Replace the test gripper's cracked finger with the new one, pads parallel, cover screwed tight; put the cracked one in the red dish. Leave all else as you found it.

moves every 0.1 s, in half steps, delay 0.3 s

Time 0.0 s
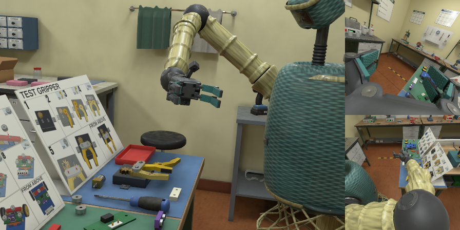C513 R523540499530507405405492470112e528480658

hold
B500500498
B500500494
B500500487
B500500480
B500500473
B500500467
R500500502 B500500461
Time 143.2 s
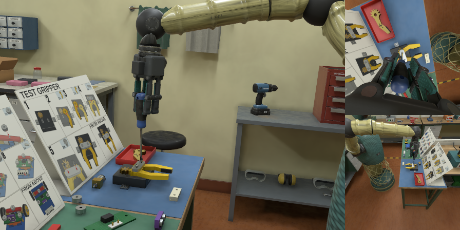C513 R487551511498600497568499426031e605472518

R506498501500500498500
R508488501500496502500
R504486502500470502500
R498490504500442500500
R489500505500416498500
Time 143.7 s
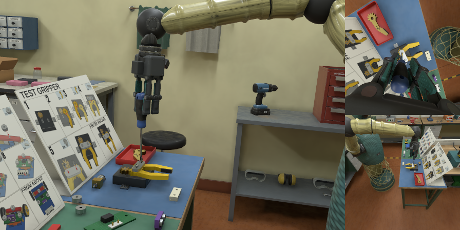C513 R487551511498600497560499420031e606471517

R485502504500400498500
R486500500500392500500
R486500498500390500500
R486500497500390500500
R487500495500392500500
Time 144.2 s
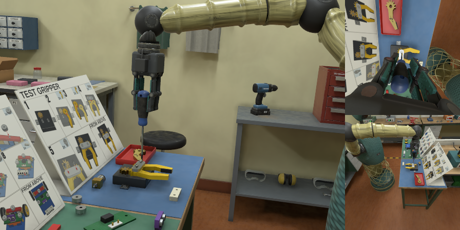C513 R486549512500600496594499467031e605479524

R489500493500392500500
R491500489500390500500
R493500487500390500500
R496502485500390500500
R498500486500390500500
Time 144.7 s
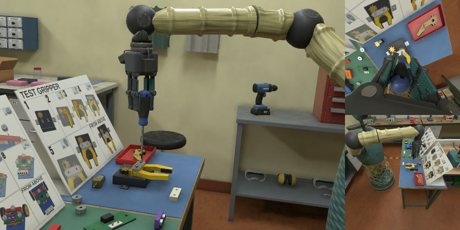C513 R482549511503600497577499564031e599490530

R500500486500390498500
R503500488500392498500
R505502489500392500500
R509500489500390500500e502534520
R511498491500390498500
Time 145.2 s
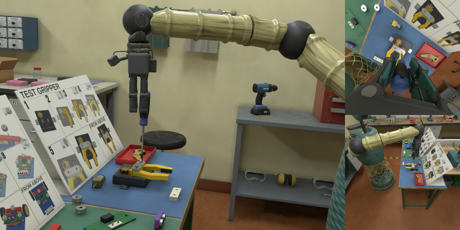C513 R481549508504600501494499600031e595498533

R511500495500392498500
R510500497500394498500
R512500499500396500500
R512500501500402500500
R510500503500412498500
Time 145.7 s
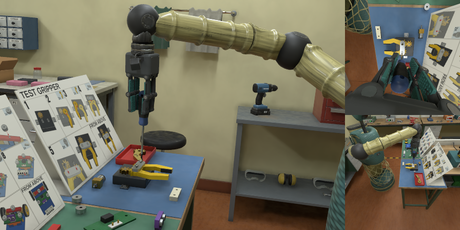C513 R484549505501600504407499537031e596506538

R508500501500428498500e503524512
R504500500500444498500e505526513
R504498504500460500500
R502500502500472500500
R502500500500484500500
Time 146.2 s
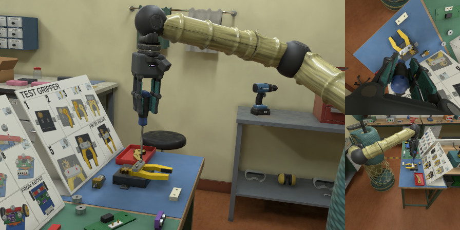C513 R486549506498600504409499459031e599513543

R500500500500492500500
R500498500
hold
hold
hold
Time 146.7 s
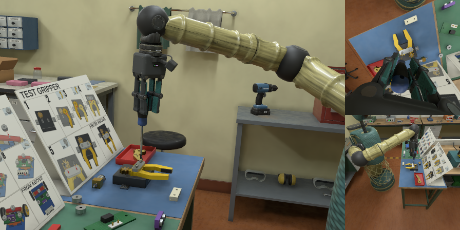C513 R487549506497600503424499435031e599516544

R500504500
R500508500
R500510498500504500500
R498512498500510500500
R496510498502524500500
R496508498500542500500
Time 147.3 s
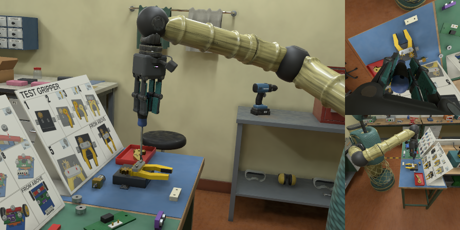C513 R487550506497600503425499434031e599516544

R492508497500570500500
R489508495500594500500
R486508497500604500500
R486508498500606500500
R486508500500608500500
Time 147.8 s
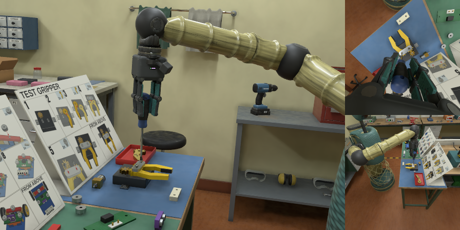C513 R486551506497600503407499463031e598514543

R487508505500610500500e488478483
R487508507500612500500e490480485
R489508509500612500500e494478485
R493508509500612500500
R495508511500612500500
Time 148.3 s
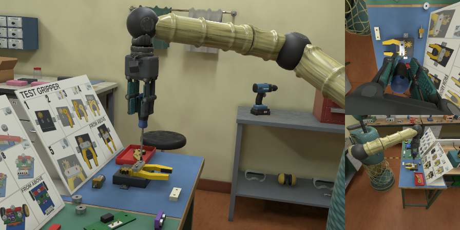C513 R483551505501600504413499549031e596506538

R497508512500612500500
R501508512500610500500
R503508512502610500500
R505508513500612500500
R507508511500612498500
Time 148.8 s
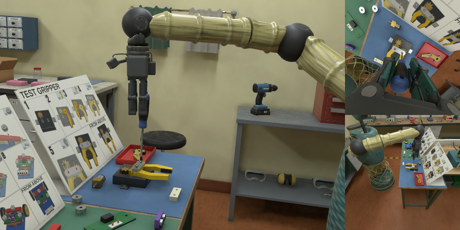C513 R481551509504600500508500600031e595499534

R511508509502612498500
R511506505502610498500
R514506503502610498500
R514506502502612498500e520458478
R514506498502612498500e519456472
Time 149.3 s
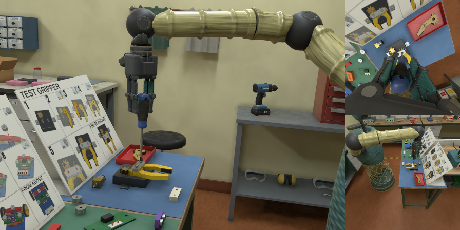C513 R483551512502600496590500543031e600490530

R515506496500610498500e516450464
R511506495500594498500
R509506495502570496500
R504506496500542496500
hold
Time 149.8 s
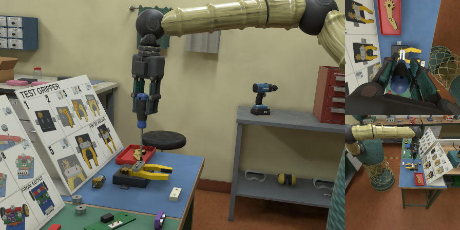C513 R486551512497600495589500454031e606478524

hold
R502496498502492498500
R502486500502480498500
R500486502502460498500
R494494503500438498500
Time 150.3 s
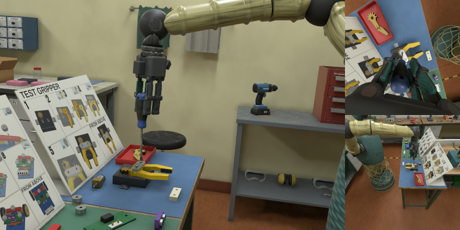C513 R487551511496600496559499420031e607472520

R487500505500416500500
R487502505500400500500
R488500501500394500500
R486500498500392498500
R486502497500392498500
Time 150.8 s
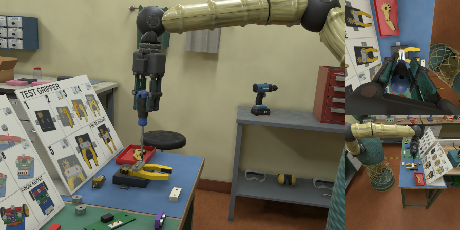C513 R487549512498600496585500447031e606478524

R487500493500392500500
R491498491500392500500
R493500489500394500500
R493502487500392498500
R493500487500390498500e483536512
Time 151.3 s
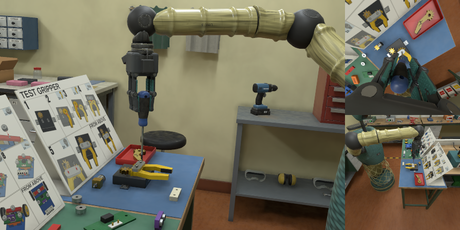C513 R483549511503600496585500552031e600490531

R498500486500390498500
R502500486500388500500
R503500486500388500500
R507500489500390498500
R509500489500392498500
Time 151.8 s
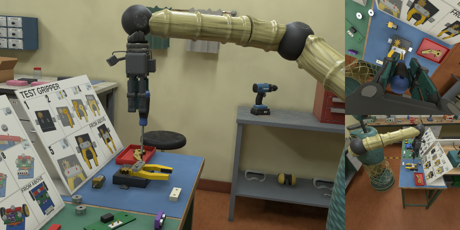C513 R481549508505600500500500600031e595499534

R511500493498392498500
R513500495498394498500e506534521
R510500497500394500500e508534521
R510500499500392500500e510532519
R512498501500396498500
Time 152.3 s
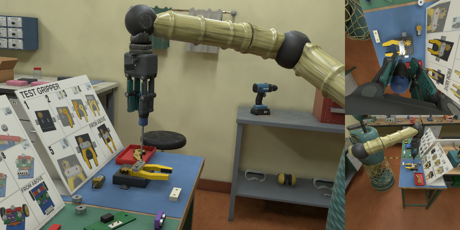C513 R483549506503600504419500559031e595506538

R512500503500408498500
R508500505500424500500
R506502503500444500500
R504502502500464500500
R500504500500482500500
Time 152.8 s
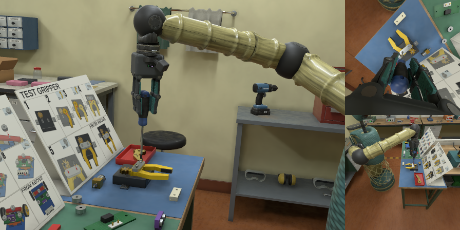C513 R486549506498600504409500458031e598514543

R500506500500496500500
R500510498500508500500
R498510498500520500500
R496506498500534500500
R492506495500554500500e491492493
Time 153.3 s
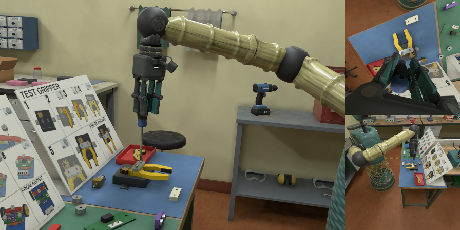C513 R487550506497600503426500433031e599517544

R490506495500580500500e487486489
R488508497500600500500
R486508498500606500500
R486508498500606500500
R488508503500608500500
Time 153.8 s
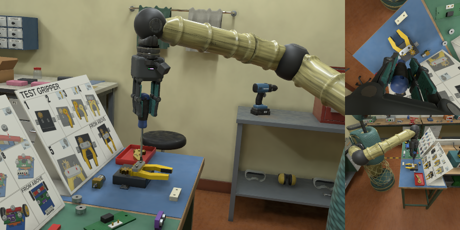C513 R486551505498600504405500470031e597514543

R487508505500610500500
R489508507500612500500e492480485
R491508509500612500500e495482487
R493508511500612500500e499480488
R495508511500612500500
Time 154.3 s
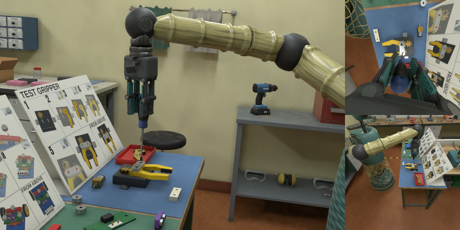C513 R483551506503600503423500564031e595506537

R499508512502612500500
R501508512502612500500
R505508513500612500500
R507508513500612500500
R509506509502612500500
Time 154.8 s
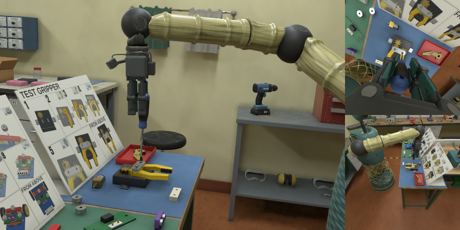C513 R481551509505600499516500599031e595500534

R511506507502612498500
R511506505502610498500
R514506503500612498500e522460484
R514506500500612498500
R514506498502610498500
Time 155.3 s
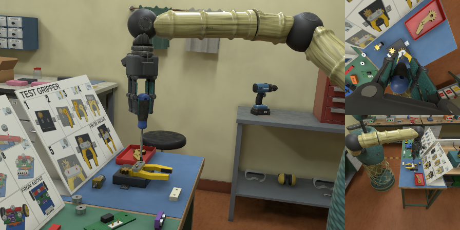C513 R483551512501600495593501536031e601490531

R513506493502604498500
R509506493502586496500
R504506496500560496500
R502506498500530496500
hold
